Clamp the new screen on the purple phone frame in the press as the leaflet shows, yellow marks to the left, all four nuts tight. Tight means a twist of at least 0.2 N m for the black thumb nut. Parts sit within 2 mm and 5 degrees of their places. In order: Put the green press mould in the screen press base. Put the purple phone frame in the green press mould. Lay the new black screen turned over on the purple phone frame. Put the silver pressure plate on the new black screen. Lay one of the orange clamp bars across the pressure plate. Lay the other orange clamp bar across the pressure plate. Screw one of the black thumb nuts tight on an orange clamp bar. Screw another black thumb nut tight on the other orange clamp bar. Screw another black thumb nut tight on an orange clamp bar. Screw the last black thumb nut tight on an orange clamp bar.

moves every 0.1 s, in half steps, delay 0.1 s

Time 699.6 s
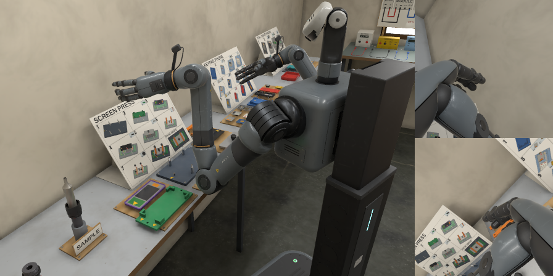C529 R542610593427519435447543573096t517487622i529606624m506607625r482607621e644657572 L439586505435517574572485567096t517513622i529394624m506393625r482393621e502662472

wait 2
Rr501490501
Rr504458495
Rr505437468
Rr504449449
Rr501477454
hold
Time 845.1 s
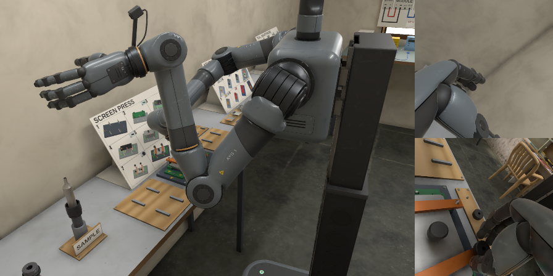C529 R483670512501600500599499514027t517525624i525568625m506568625r487541566e518587559 L427551411406517531528485595096t517513622i529394623m506393625r482393621e498627415

R500500500500522500500t500503500i499495500m500495500
R502500501500544500500t500505498i500498499m500499499
R502500501500572500500t501514496i500495498m500496498r500500498
R502500501500598500500t502520494i499492497m500493496r500500497e537508553
R502500501500608500500t503520494i499491497m500492497
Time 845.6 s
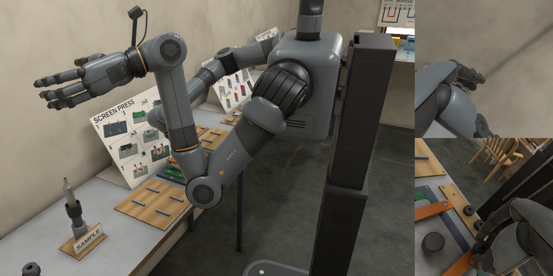C529 R483670512500600500596500471018t516529623i525564624m506564624r487541565e523589566 L427551411406517531528485595096t517513622i529394623m506393625r482393621e498627415

R503500499498612499500t504520493i499490497m500492496r500500497e562502572
R503500499498612499500m500492497r500500497
R503500499499610502500
R502500501499606502500r500500497e572482561
R502500501499600502500
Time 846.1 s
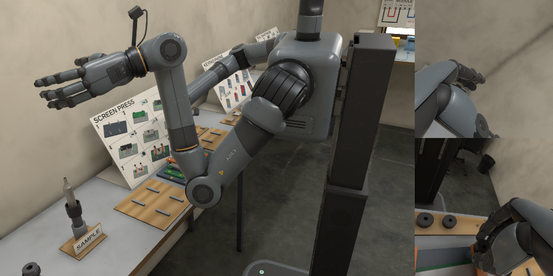C529 R483670512501600501532500405017t516530623i525564624m506564624r487541561e538589581 L427551411406517531528485595096t517513622i529394623m506393625r482393621e497627415

R500500500499592502500
R500500500499584502500t503518494r500501498
R500500500497578501500
R501500498497578501500
R501500498499580502500r500501499
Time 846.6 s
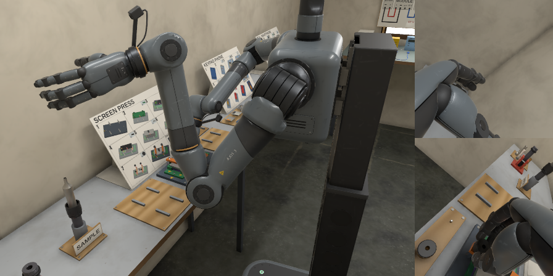C529 R483670512502600500449501414017t517531623i525564625m506564624r487542558e553588590 L427551411406517531528485595096t517513622i529394623m506393625r482393621e498627415

R501500498501584503500
R501500498502596501500
R498500499502608501500
R498500499504610501500
R498500499504612501500e501590405
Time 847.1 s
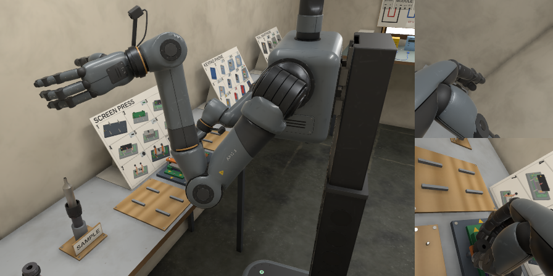C529 R483670512501600498401501484017t517530623i525564625m506564624r486543557e570614581 L427551411406517531528485595096t517513622i529394623m506393625r482393621e498627415

R497500501502612501500
R499500502502602501500
R500500500504560499500
R502500501503520499500
R501498503t503515496i499492497m500494498
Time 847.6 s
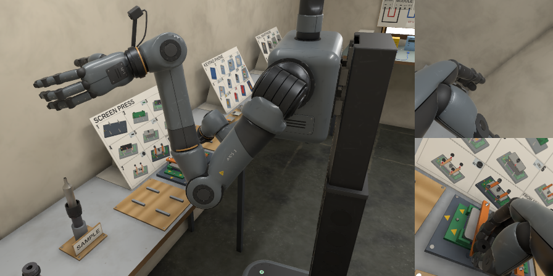C529 R483670511500600499426501567017t517530623i525564624m506563624r486543557e568633556 L427551411406517531528485595096t517513622i529394623m506393625r482393621e498627415

Rt503512497i499493498m500496499
Rt502509498i500495499m500497499
R500500500503496499500t500503499i500498500m500499500
R500500500502492501500t499500500i500501500m500501500e495494513
R502500501500476500500t499499500i500501500m500502500
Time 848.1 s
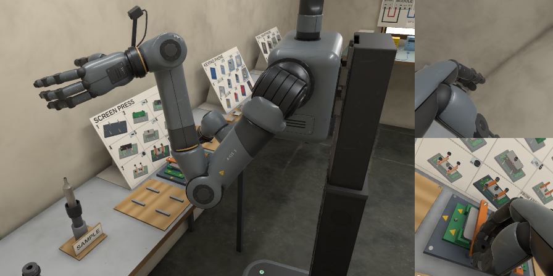C529 R483670512500600499426501567019t518529623i525564625m506564624r486543557e568633556 L427551411406517531528485595096t517513622i529394623m506393625r482393621e498627415

R502500501498454499500t499499500i500502500m500502500
R499500502498424499500t499498500i500502500m500503500
R502500501500400500500e516430596
R502500501500390500500m500501500
R502500501498386499500i500501500r500499502
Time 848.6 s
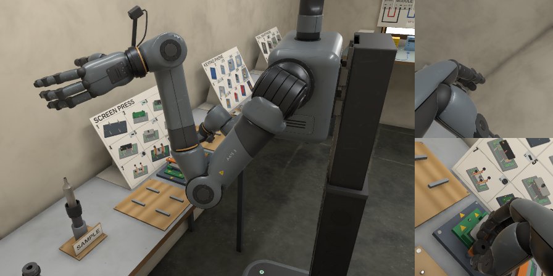C529 R483670512501600500400500508025t517526623i525567625m506567624r486543557e571618577 L427551411406517531528485595096t517513622i529394623m506393625r482393621e498627415

R502498501496386499500r500499504
R500496500496392499500m500501500r500499505
R497496501498408499500r500499504
R497496501497422501500
R499498502498428499500r500499503
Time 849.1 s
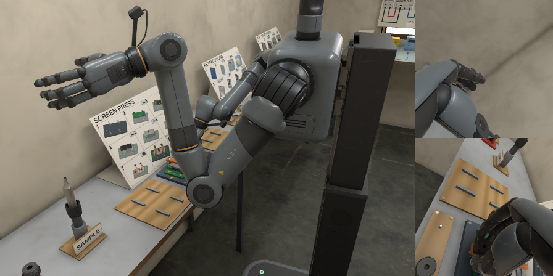C529 R483671512501600501432501426026t516526623i525568625m506568624r487541562e560596590 L427551411406517531528485595096t517513622i529394623m506393625r482393621e498627415

R499498502499426497500t500499500r500500503
R499498502499426497500r500500503
R501498498499422497500
R501498496499408497500
R501498498498394499500
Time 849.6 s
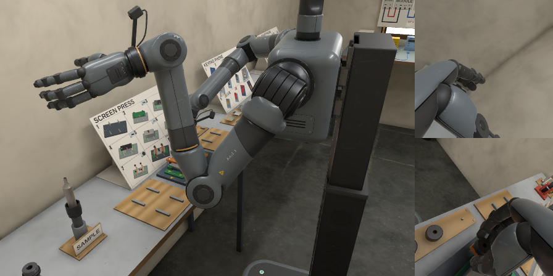C529 R483671512501600500496500400027t516525623i525569625m506568624r487540566e543583586 L427551411406517531528485595096t517513622i529394623m506393625r482393621e498627415

R499498497498388499500
R499498496501388498500e427506429
R499498496501386498500
R499498497501388498500r500500501
R501500498503388499500e450492430
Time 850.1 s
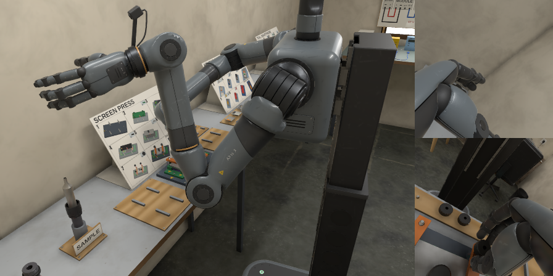C529 R483670512500600499584499446027t516525623i525568625m506568624r487540566e525587570 L427551411406517531528485595096t517513622i529394623m506393625r482393621e498627415

R501498498502394501500
R501498498501434498500
hold
R499500502502496501500
R499500502
